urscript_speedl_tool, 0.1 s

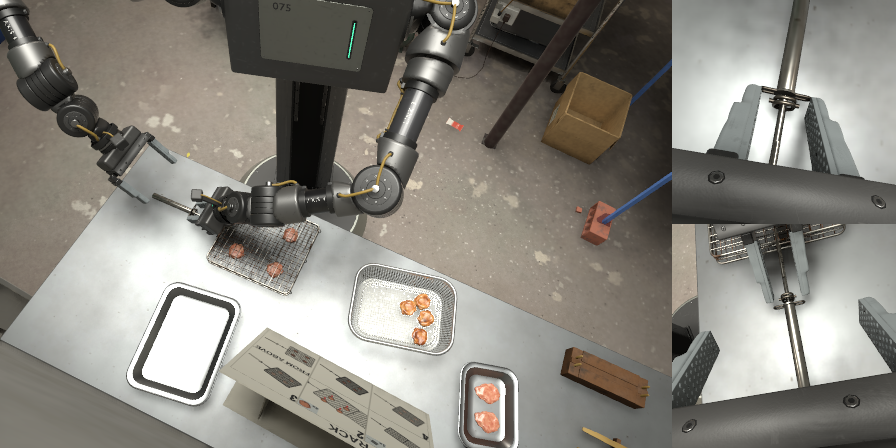R -312 1010 567, 65 71 -28, -39 0 -92, 110. L -233 1112 533, -66 71 27, 38 0 93, 36. Base. Camera 1137, 10 90 42, 99 -11 0

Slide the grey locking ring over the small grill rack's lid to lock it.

speedl(in_tool([0.000, 0.000, 0.000, 0.00, 0.00, 0.00]), a=5) # right
rq_move(0) # right
speedl(in_tool([0.000, 0.000, 0.000, 0.00, 0.00, 0.00]), a=5) # left
rq_move(214) # left
set_base([0.000, 0.000, 0.00])
